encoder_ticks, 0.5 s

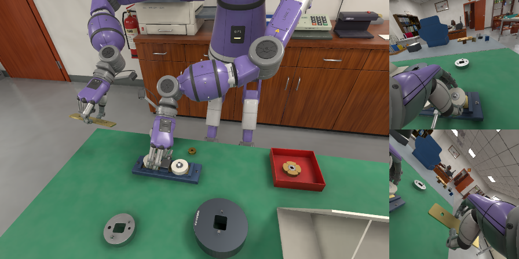R joints 43 86 -57 114 -10 -35 88, 477 -414 132, 38 -20 -91, 93 4 37, 17, tips 17 24 107, 18 67 108, 6 45 63, -10 43 56. L joints 76 -13 -91 59 9 -71 119, 523 -210 52, 20 -33 -92, -92 -39 -6, 45, tips 14 -15 124, 24 -74 125, 6 -76 125, -10 -43 56. Torso joints 468. Base. Camera 912 40 534, -74 -20 -65, -22 97 -5
2541,3022,1396,3342,1935,1649,3044,17,17,24,107,18,67,108,6,45,63,-10,43,56,2909,1899,1014,2725,2155,1243,3397,45,14,-15,124,24,-74,125,6,-76,125,-10,-43,56,468,0,0,2048

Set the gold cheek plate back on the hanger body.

2542,3023,1396,3343,1936,1649,3044,2,16,30,104,19,58,104,6,45,63,-10,43,56,2897,1894,1010,2702,2145,1261,3402,30,15,-24,123,23,-70,124,6,-71,124,-10,-42,57,468,0,0,2048
